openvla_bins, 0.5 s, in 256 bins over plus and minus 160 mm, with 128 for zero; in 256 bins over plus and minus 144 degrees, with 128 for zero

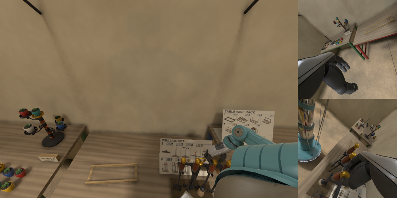R 351 335 647, 19 84 50, -97 7 25, 19, tips 15 29 124, 21 64 125, 3 63 125. L -373 770 137, 0 84 54, 65 41 -64, 49, tips 15 -15 124, 21 -79 126, 4 -79 125. Base. Head -41 33. Camera 1705, 0 -84 -54

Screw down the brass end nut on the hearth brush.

127 127 130 128 170 155 12 128 128 128 128 128 128 128 128 128 128 128 128 128 128 128 131 128 128 128 128 128 128 128 128 128 128 128 128 128 128
